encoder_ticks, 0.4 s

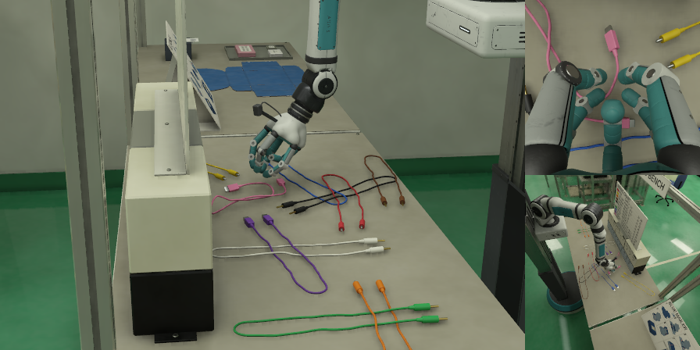R joints 42 73 104 125 33 -33, 500 -248 49, 55 10 -83, -56 -70 -45, 28, tips 0 -24 147, 23 -7 146, 12 16 147, 13 -17 93, -17 -6 145. Torso joints 970. Base. Camera 724 1569 716, -11 -93 -35, -99 12 0
2527,2884,3233,3468,2419,1677,28,0,-24,147,23,-7,146,12,16,147,13,-17,93,-17,-6,145,970,0,0,2048

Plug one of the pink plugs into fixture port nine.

2527,2873,3239,3462,2418,1685,28,0,-24,147,24,-7,147,12,16,147,13,-17,94,-19,-6,146,970,0,0,2048
